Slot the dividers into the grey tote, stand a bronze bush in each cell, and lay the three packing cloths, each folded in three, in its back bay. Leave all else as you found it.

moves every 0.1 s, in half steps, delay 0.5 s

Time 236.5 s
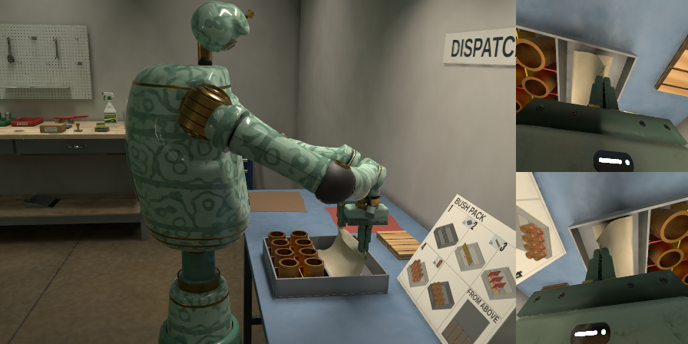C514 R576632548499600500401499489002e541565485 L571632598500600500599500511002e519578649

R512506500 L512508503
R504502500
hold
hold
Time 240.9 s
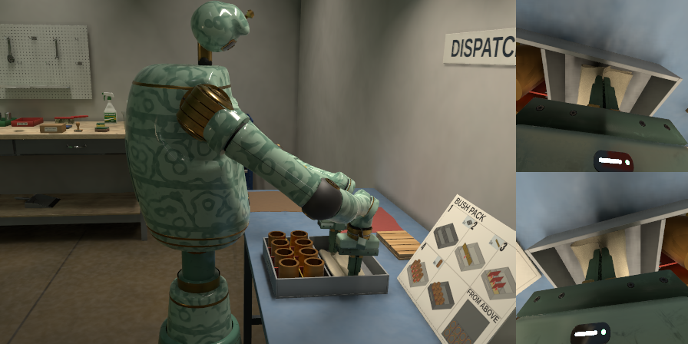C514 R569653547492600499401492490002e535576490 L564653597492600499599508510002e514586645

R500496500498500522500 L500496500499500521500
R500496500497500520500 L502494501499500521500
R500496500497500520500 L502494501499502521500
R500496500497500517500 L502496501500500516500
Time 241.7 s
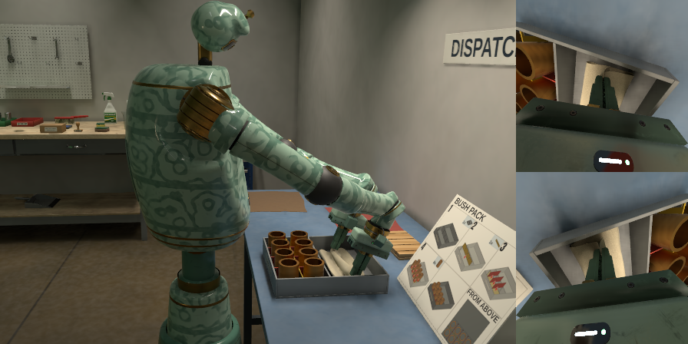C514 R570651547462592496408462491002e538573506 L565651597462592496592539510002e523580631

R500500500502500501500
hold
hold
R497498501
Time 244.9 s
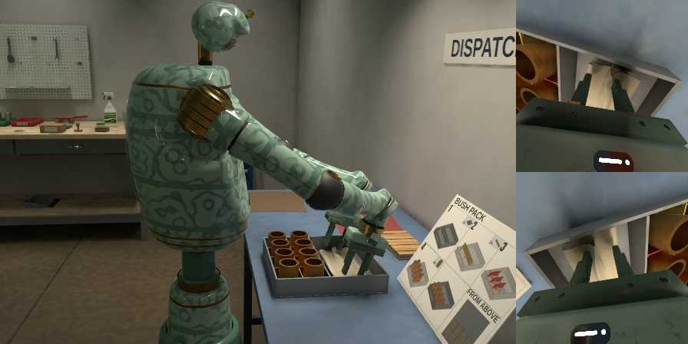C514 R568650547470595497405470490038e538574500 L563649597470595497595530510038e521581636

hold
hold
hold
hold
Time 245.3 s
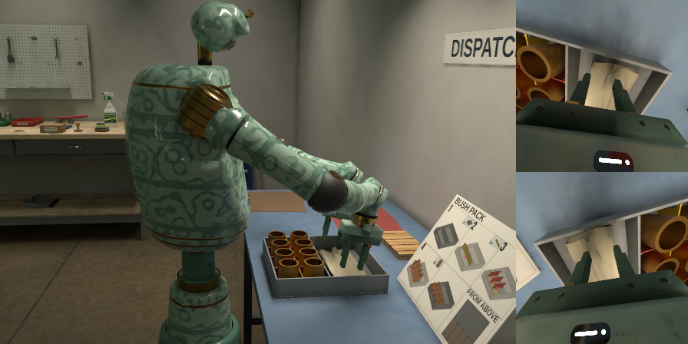C514 R568644547482598498402482490041e538572491 L562644597482598499598518510041e518582644

hold
R506506501500500496495 L506506501500500496495
R515514502500500488485 L514514499500500488485
R523524505502500482500 L522524499502500482500
R527530505502500478496 L527528498502500478496
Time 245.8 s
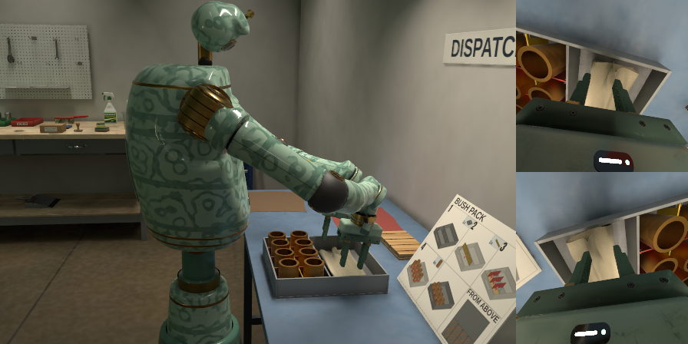C514 R567644547483598499402483490041e538572489 L562644597483598499598517510041e518582645

R523530505503500480500 L524530498503500480500
R515526502501500487500 L516528500501500487500
R509524501 L507524500
R503522499 L500520500
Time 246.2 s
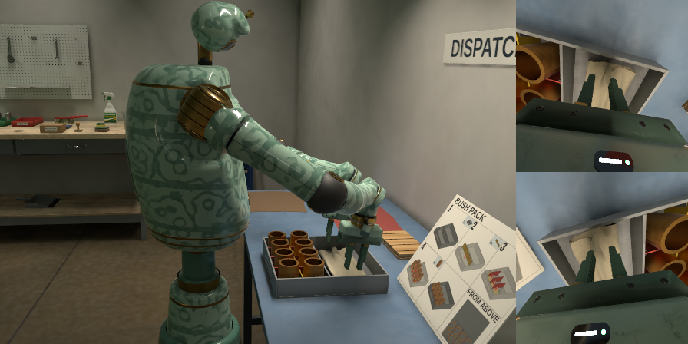C514 R570646548488599499401488490026e538572490 L565646597488599499599512510026e517582645

R500516500 L500516500
R498512499 L500512500
hold
hold
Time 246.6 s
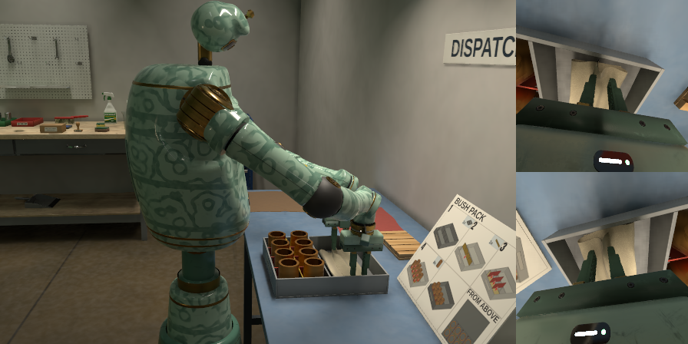C514 R574652549499600500401499490022e536575491 L569652597499600500599501510022e515585643

hold
hold
L498500499
R499500502
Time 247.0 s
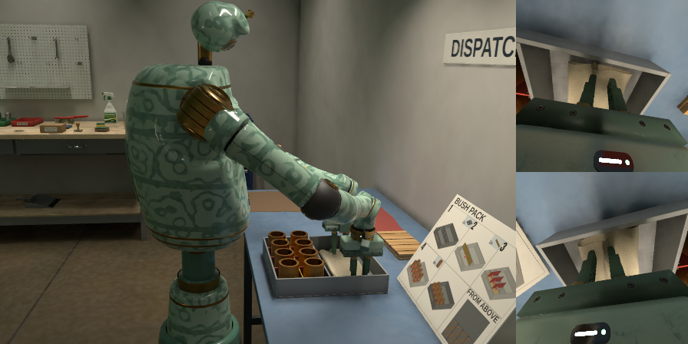C514 R574656548499600500401499490022e535577492 L569655597499600500599501510022e515586642

R499502502 L498502499
L500502500
R500502500 L500502500
R500502500501500498507 L500500500501500498507
R498502499 L497502501
R495502497498500499513 L494502499500500500511
R491502499 L491502499
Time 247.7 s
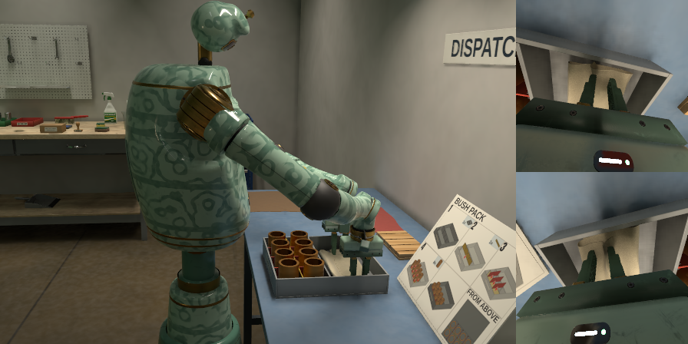C514 R574656549500600500400500490022e535577492 L569656597500600500599500510022e515586642

R491500499500500500506 L491502499500500500507
R491500499 L493502500
R491502499500500500507 L493502500500500500506
R493502500 L491500499
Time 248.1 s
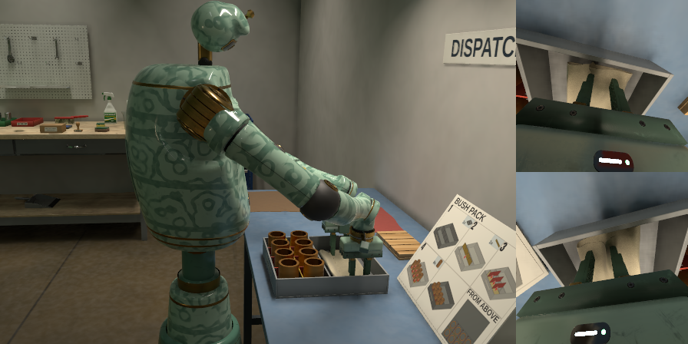C514 R574656549500600500400500490029e535578492 L569656597500600500599500510029e514586642

R493502500500500500506 L491498499500500500506
R491502499 L491496499
R491498499500500500506 L491500499500500500507
R492498498 L491502499
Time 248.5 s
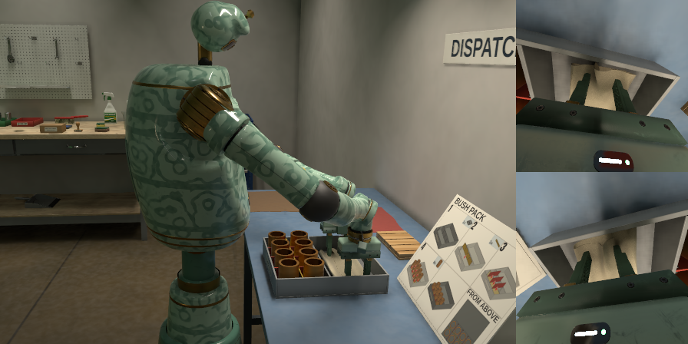C514 R572657548500600500400500490048e534578491 L567657597500600500599500510047e513587643

R492500498 L491502499
R494502499
R496502500
hold
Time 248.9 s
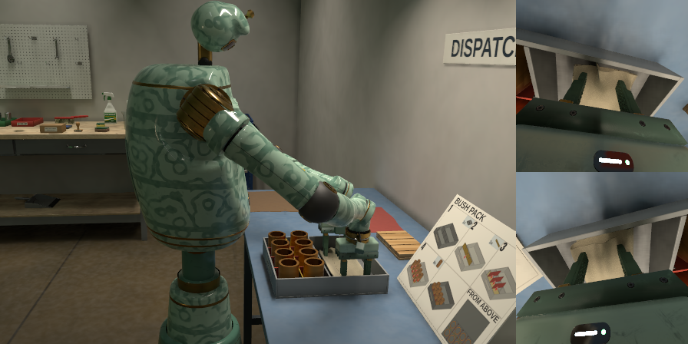C514 R571657548501600500400501490053e534578491 L566656597500600500599500510053e513587644

hold
R498500499
R498494499 L498492499
R500484500 L498484499
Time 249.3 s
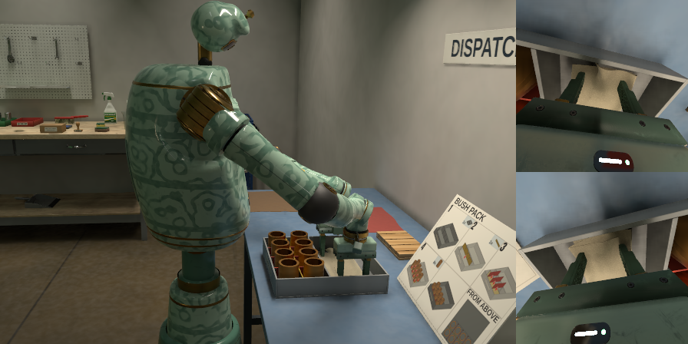C514 R570657548501600500401500490059e534578490 L564657597500600500599500510060e512588644

R500470500 L500472500
R500460500 L500460500
R500446500 L499446502
R500436500 L498436499
R499430502 L500430500
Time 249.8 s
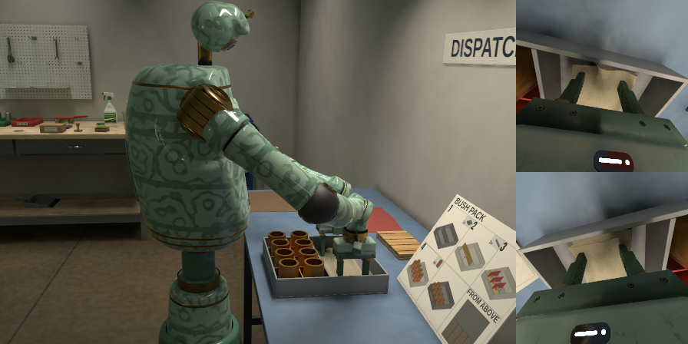C514 R569657548500600499400500490059e534578489 L564656597500600500599500510060e512588644

R500432500 L500432500
R502442501 L500444500
R500458500 L499460502
R498478499 L499478502
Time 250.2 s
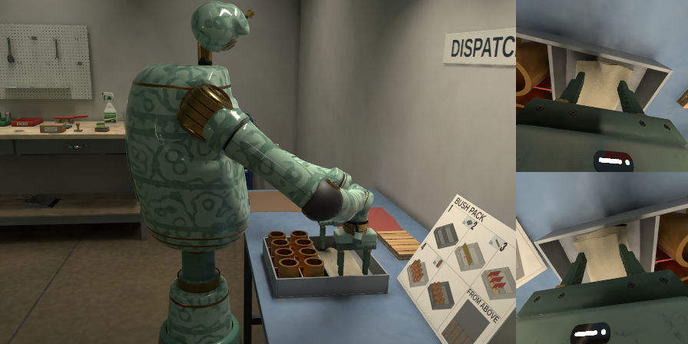C514 R569648548501600500400501490059e535575487 L564648597501600500599499510060e513585647

hold
R500500500
hold
L497498498
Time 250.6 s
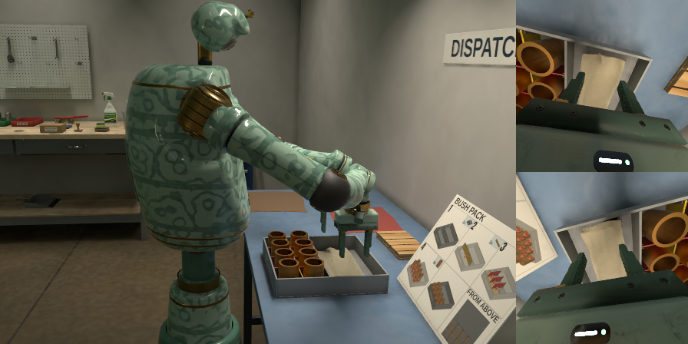C514 R569635548501600500401501490059e538569483 L564635597501600500599499510060e516580651

L489498495500496500500
L478496494500492500495
L458494488499484502500
L442492483499478502496
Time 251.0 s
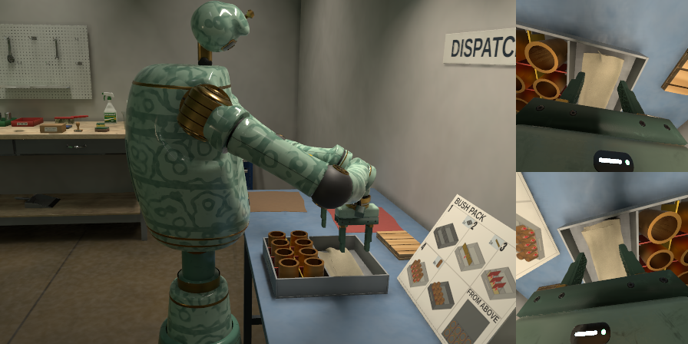C514 R569632548501600499401500490059e539567483 L564632597500600500599500510060e517579651

L436492482500476500500
L438490483500478500500
L452492487499482502500
L466496491501488503500
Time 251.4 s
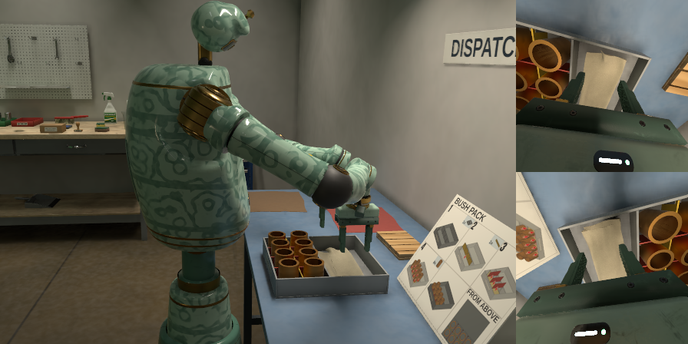C514 R570632548500600499401500490059e539567483 L562632596500600500599500513056e517579652

hold
L494498499500498500500
hold
L500500500
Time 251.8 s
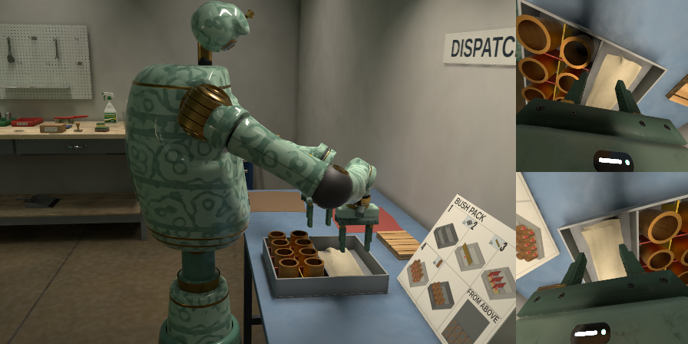C514 R569632548500600500401500490059e539567483 L550630593501600500596499529052e514579655

hold
B501504503
B503512510
B505522517
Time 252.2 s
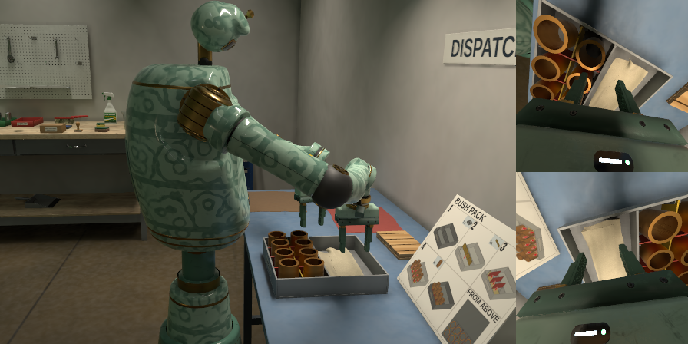C514 R570632548500600499401500490059e539567483 L545629591500600500594500534052e514579656

B507531524
B509539530
B511547536
B512553541
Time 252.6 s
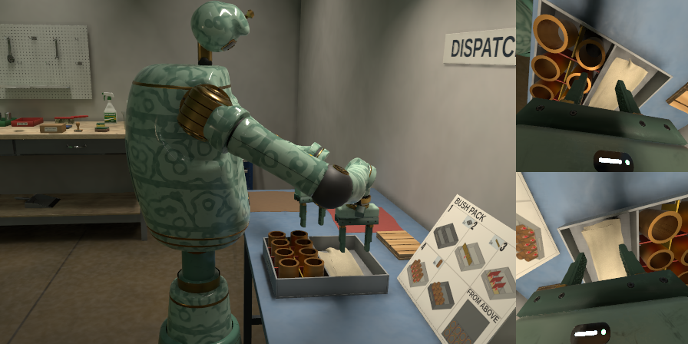C514 R570632549500600500401500490059e540567484 L546629592500600500594500535052e514580657

B513559545
B514564549
B514567551
B514568553
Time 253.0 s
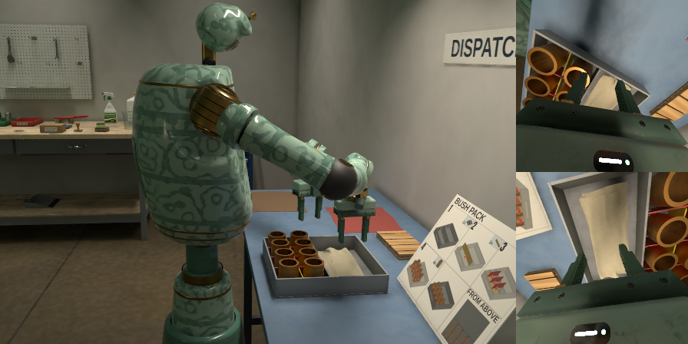C514 R572632569500600500401500483059e546567502 L545629610500600500591500541052e509579673

B515569553
B515568552
B514566551
B513563548
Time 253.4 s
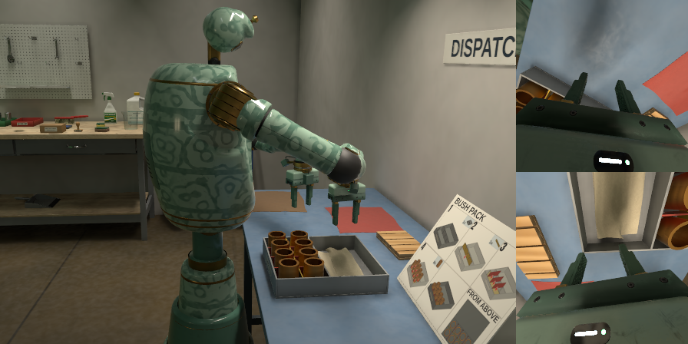C514 R573632608500600500404500470059e556567539 L541629646500600500585500552052e497579703

B513558544
L498498496 B512551540
B510545535
B508537529
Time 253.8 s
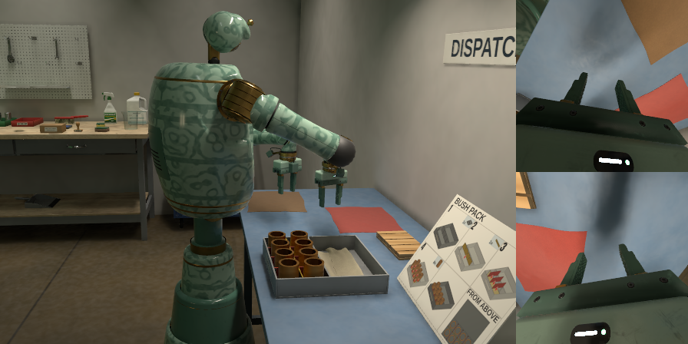C514 R567632655501600500410500456059e561567583 L529629687500600500576500565052e477579737

B507529522
B505520515
B503510508
hold
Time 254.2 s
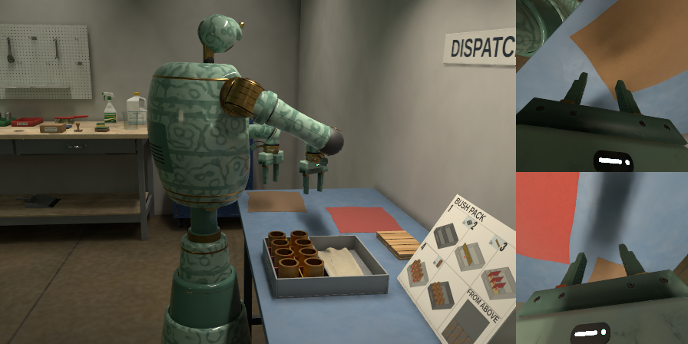C514 R556632694501600499417500444059e560567622 L515629721500600499567500574052e456580763

hold
hold
hold
hold
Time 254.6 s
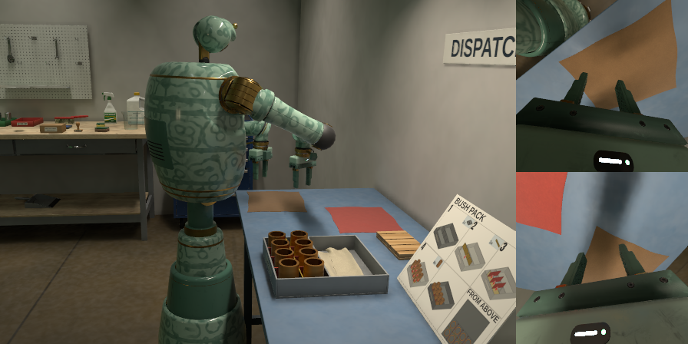C514 R548632713501600499421500439059e557567642 L505629737500600499562500579052e444580775

hold
hold
hold
hold
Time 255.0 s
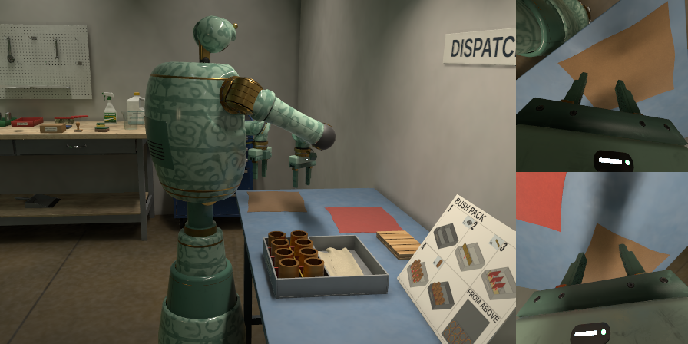C514 R548632714501600500421500439059e557567643 L505629738500600500561500579052e443580776

R500500500500496500500 L499500497500498500497
R500502500500492500497 L497502493500494500500
R499504502500486500500 L496506488500490500500
R500506504500480500496 L494508482500484500500
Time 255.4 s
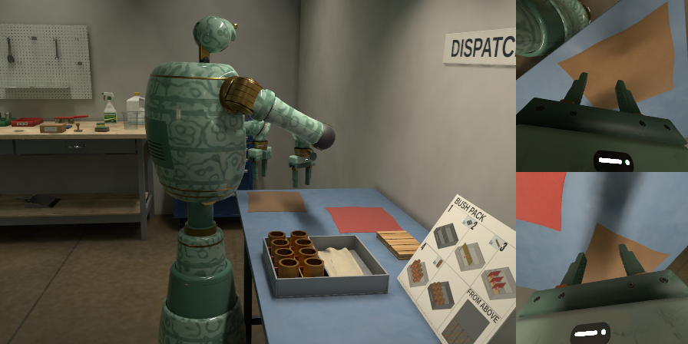C514 R548632714501600500421500439059e557567643 L505629738500600500561500579052e443579776

R500508504500474500500 L492510479500480500500
R502508504500470500497 L491510476500478500496
R502508504500468500500 L492512474500476500500
R501508505500468500497 L491512473500476500500
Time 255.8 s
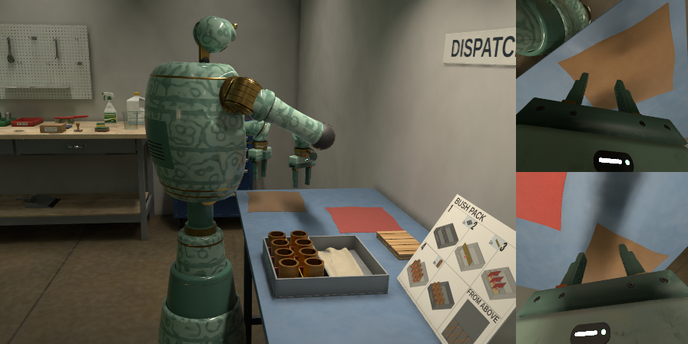C514 R548632714501600500423500436057e557567643 L505630737500600500560500580049e444580776

R499510506500468500500 L491514473500476500500
R499510506500466500496 L491514473500476500495
R500510504500466500500 L491512473500476500500
R502510504500468500497 L492512474500476500500
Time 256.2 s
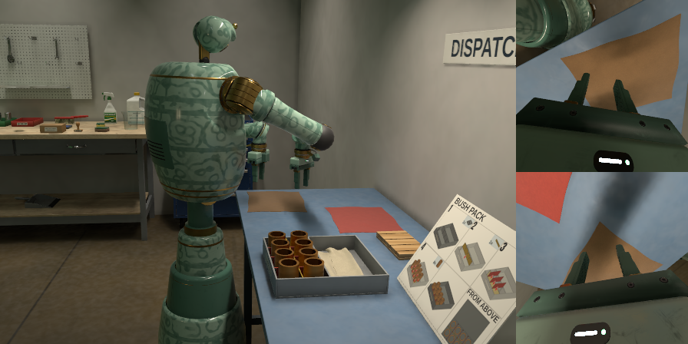C514 R548634715500600500436500424050e556568644 L503632733500600500548500588045e444581774

R501508505502468501500 L491512473500476500500
R500508507502468501497 L491512473500476500496
R501508505501468498500 L491512473500476500500
R500510504501468498500 L492512474500476500500
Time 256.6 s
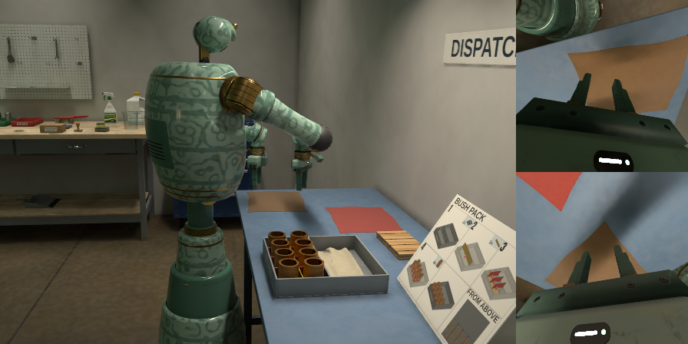C514 R549636716500600499456500410043e555570645 L501635728500600500532500595040e444584772

R501508503500472500500 L493510477500480500500
R501506503500478500497 L494508480500484500500
R501504503500484500500 L494506487500488500500e496512488
R499504502500488500500 L497504493500492500500
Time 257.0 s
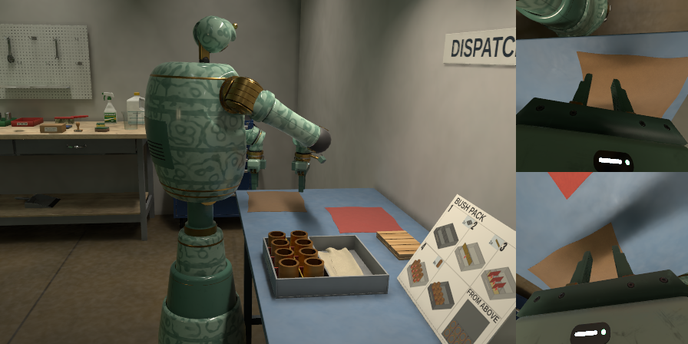C514 R549638718500600500479500402037e554571646 L500638722500600500514500599036e445586769

L498502496
hold
hold
hold
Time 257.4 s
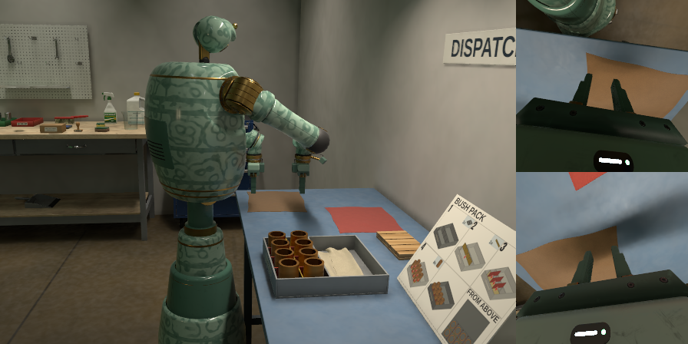C514 R549640718500600500499500400034e553572647 L498640717500600500499500600036e445588766

R499508497 L501508498
R500520493500502500500 L500520496500502500497
R497536489 L500536493
R498546487500504500500 L501546491498502499500
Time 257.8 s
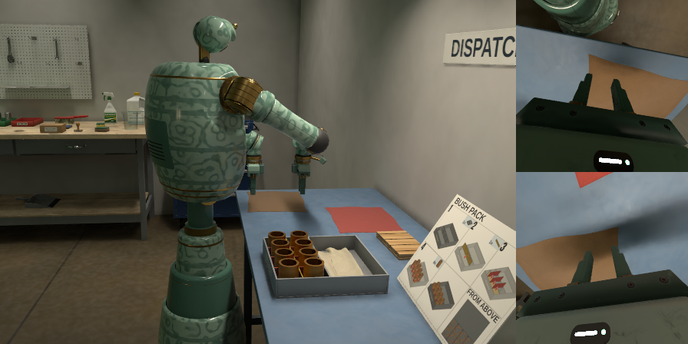C514 R549641719500600500505500400034e553572648 L498641716500600500496500600036e445589765

R497548489 L501548491497502501500
R499544490 L500544496500502500500
R499538495 L499538497
R499530497 L500530500
R500522500 L500522500
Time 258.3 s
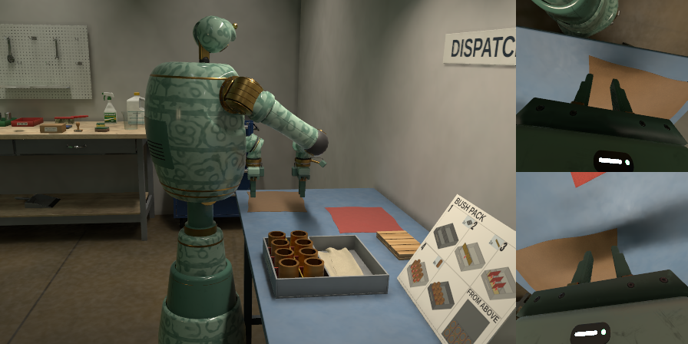C514 R549645718500600500504500400034e552574647 L498645716500600500496500600033e444591763

R500514500 L500514500
R500506500 L498506499
hold
hold
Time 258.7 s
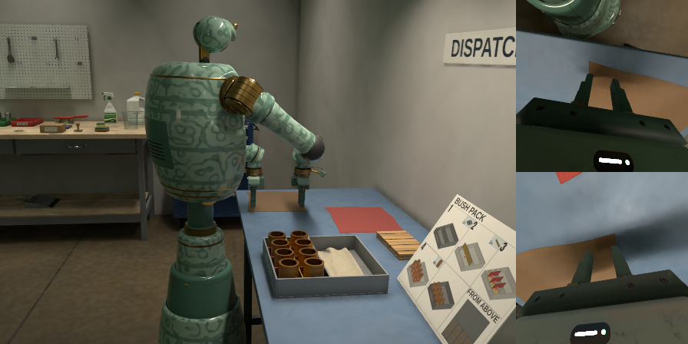C514 R549655716500600500502500400034e549578647 L498655715499600500498500600033e442594760

hold
R500500500 L500500500
R500502500 L500502500
R498504499 L500504500
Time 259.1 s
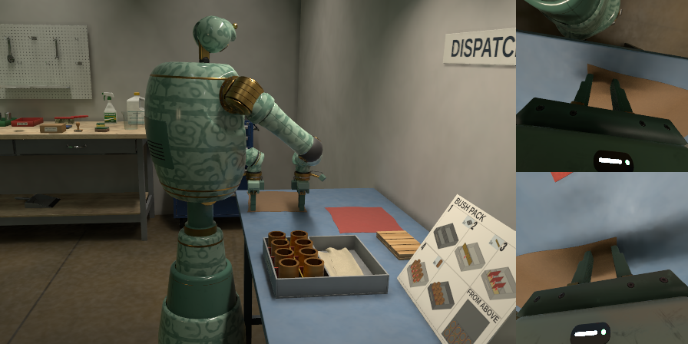C514 R549658716500600500502500400034e547580647 L498658715500600500498500600033e442595759

R498506499 L501504498
R498506499 L501504498
R498506499500500500497 L500506500
R500506500500500500496
R498506499500500500509 L498504499
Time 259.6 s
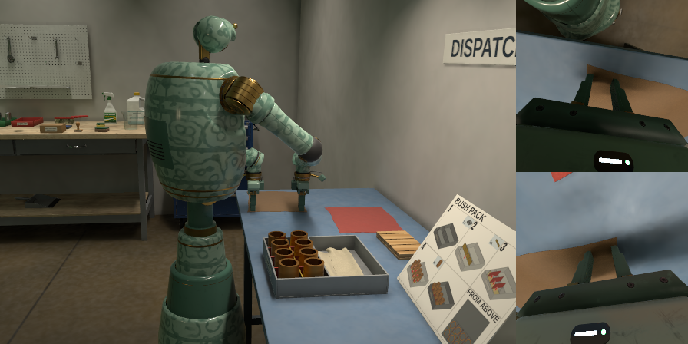C514 R549659716500600500502500400034e547580647 L498659715500600500498500600033e442595759

R499506497500500500497 L500504500498500499496
hold
L498504499499500502500
hold
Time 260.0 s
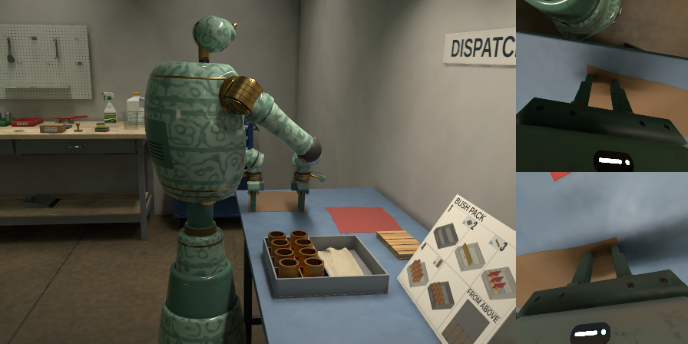C514 R549659716500600500502500400030e547580647 L498659715500600500498500600033e442595758

R501504498500500500497 L498504499500500500495
R501504498500500500496
hold
R499506497
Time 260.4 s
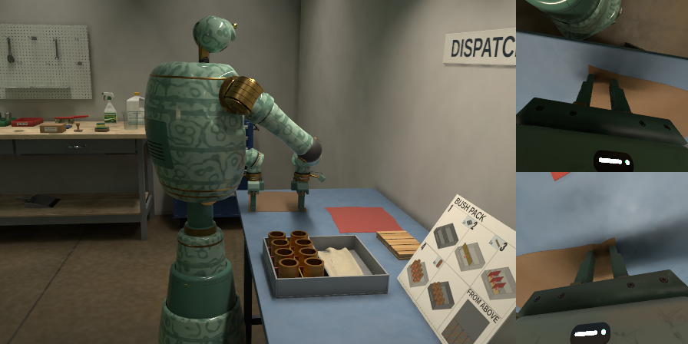C514 R549659716500600500502500400028e547580647 L498659715500600500498500600029e441595759

R499506497500500500496 L498504499499500502496
hold
hold
R499504497
R501504498497500501495 L500504500500500500495
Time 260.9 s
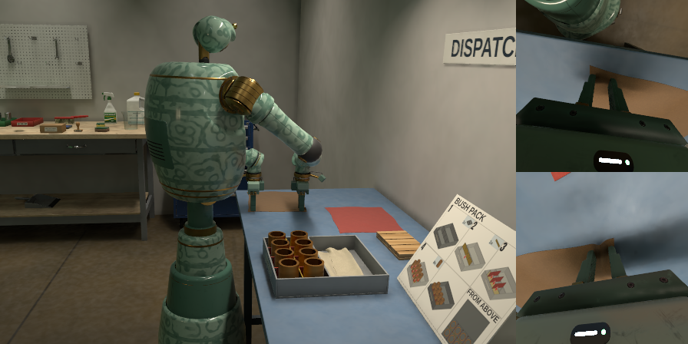C514 R549659716500600500502500400024e547580647 L498659715500600500498500600024e442595759

hold
R501506498500500500500
hold
R499504497500502500496 L498504499498500499495
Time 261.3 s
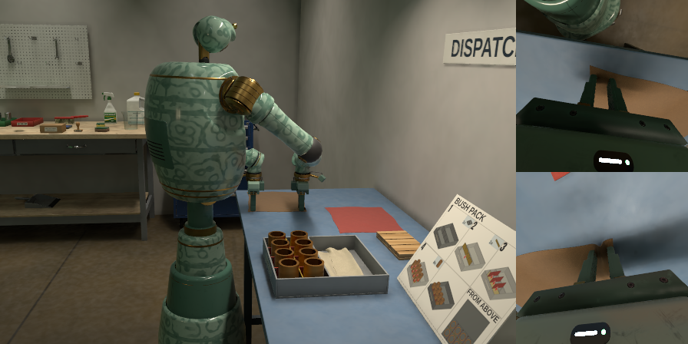C514 R549659716500600501502501400020e547580647 L498659715500600500498500600021e442595758

hold
R500506500500500500500
hold
R499506497500500500497 L498504499499500502496
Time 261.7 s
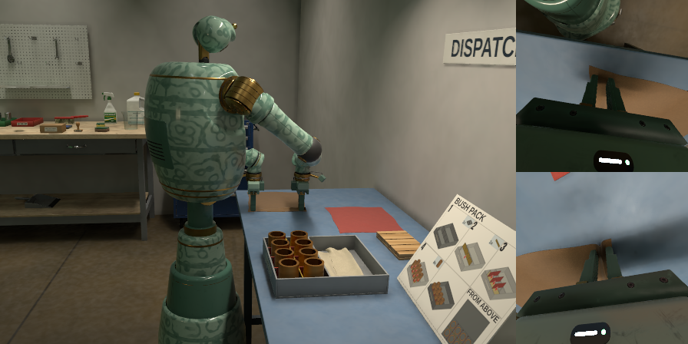C514 R549659716500600500502500400015e547580648 L498659715500600500498500600017e442595758

hold
R499504497 L500506500
hold
R501506498500500500497 L498504499500500500497
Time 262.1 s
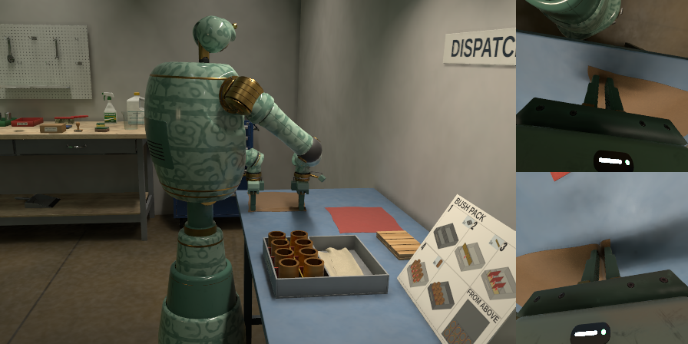C514 R549659716500600500502500400011e547580647 L498659715500600500498500600013e441595759

hold
R501506498500500500504 L498504499500500500506
hold
R501506498498500499495 L499504502500500500495
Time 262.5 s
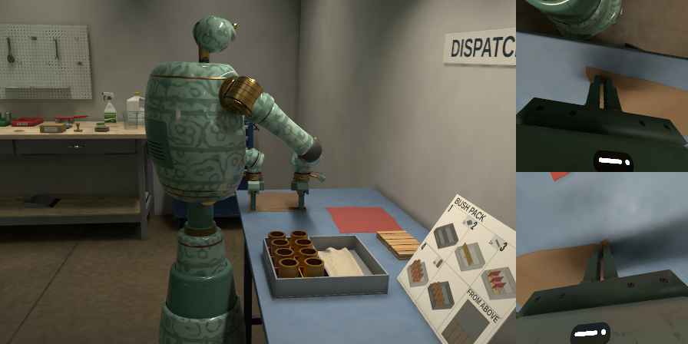C514 R549659716500600500502500400007e547580647 L498659715500600499498501600008e442595759

hold
R499504497
L498506499
R501506498
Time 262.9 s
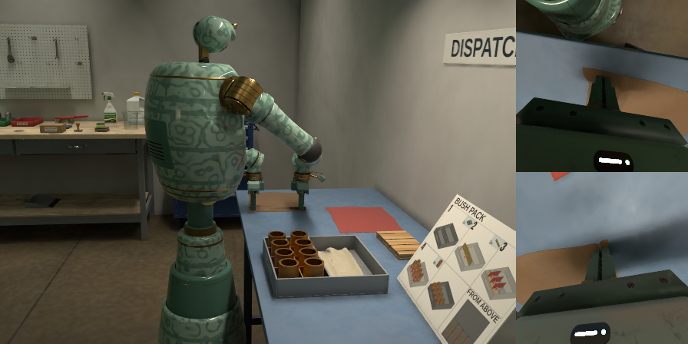C514 R549659716500600501502501400003e547580647 L498659715500600499497501600003e442595759

L497504501
hold
hold
L500494500
